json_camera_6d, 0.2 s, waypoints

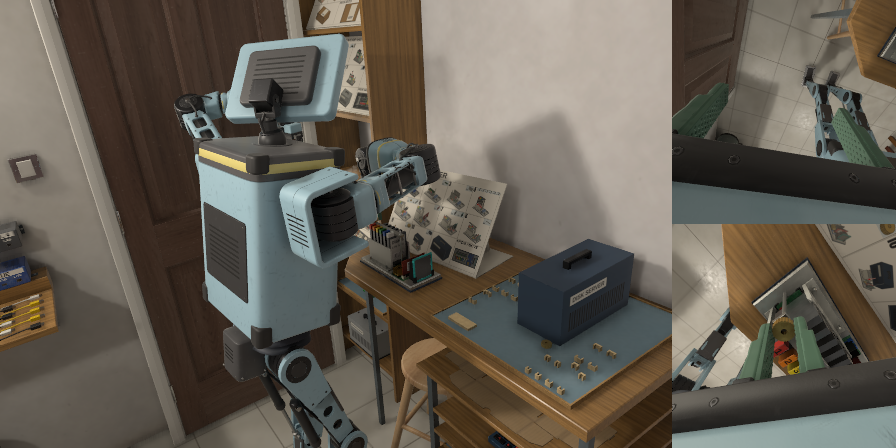R 130 -24 1661, 11 91 39, 99 -15 7, 22. L -156 -241 1766, 12 92 39, 60 25 -76, 110. Base. Camera 791, -12 -92 -39
{"right": {"position": [0.130, -0.024, 1.661], "rotation": [-0.121, -0.378, 0.918, 0.987, -0.145, 0.070], "gripper": 0.022}, "left": {"position": [-0.156, -0.241, 1.766], "rotation": [0.795, -0.319, 0.517, 0.596, 0.246, -0.764], "gripper": 0.110}, "base": [0.000, 0.000, 0.000]}

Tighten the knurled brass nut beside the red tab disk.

{"right": {"position": [0.131, -0.024, 1.661], "rotation": [0.165, -0.398, 0.902, 0.981, -0.030, -0.193], "gripper": 0.015}, "left": {"position": [-0.155, -0.241, 1.766], "rotation": [0.794, -0.319, 0.517, 0.596, 0.246, -0.764], "gripper": 0.110}, "base": [0.000, 0.000, 0.000]}
